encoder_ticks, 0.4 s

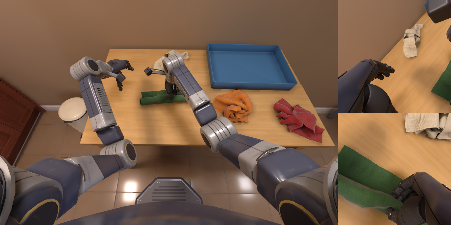R joints -17 46 -14 50 4 -84 27, 559 -1 888, -41 -1 -91, 91 1 -41, 13, tips 15 36 123, 21 62 125, 4 65 125, -12 66 121, -27 61 109. L joints -15 32 35 87 12 -77 -40, 599 206 983, 17 -7 -98, -92 34 -18, 96, tips 15 12 123, 21 -106 124, 4 -106 125, -13 -107 122, -28 -105 102. Torso joints 677. Base. Head 0 60. Camera 101 1 1521, 50 0 -87, 0 -100 0
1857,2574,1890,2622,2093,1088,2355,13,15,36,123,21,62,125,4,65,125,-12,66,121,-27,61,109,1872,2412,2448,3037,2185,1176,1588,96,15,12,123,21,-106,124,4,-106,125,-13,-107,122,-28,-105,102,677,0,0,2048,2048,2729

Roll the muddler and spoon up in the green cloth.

1857,2575,1893,2621,2098,1071,2356,0,16,39,122,21,59,124,4,64,125,-12,66,121,-27,61,109,1872,2412,2448,3037,2185,1176,1588,96,15,12,123,21,-106,125,4,-107,125,-13,-107,122,-28,-105,102,677,0,0,2048,2048,2729
